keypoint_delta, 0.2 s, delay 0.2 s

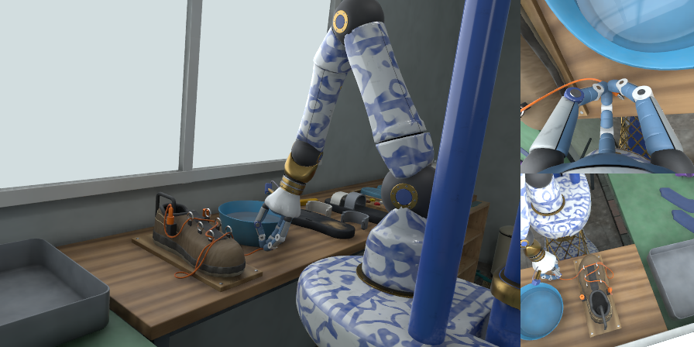R 51 392 1039, -30 95 0, 95 30 -4, 0, tips 0 -6 147, 9 4 146, -9 4 146. Base. Camera 431, 2 20 98, 100 -9 0

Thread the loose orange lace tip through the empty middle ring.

R497495499509502500500499502t500506497i492497496m507496496 B500500500
